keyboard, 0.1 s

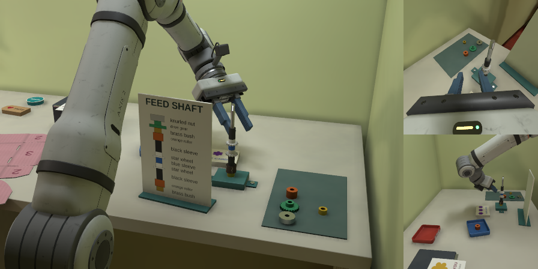R 81 375 947, 42 64 -64, -84 1 -55, 36. Camera 483, 0 38 92, 100 0 0

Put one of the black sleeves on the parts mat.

> a8 r4 s9 q2
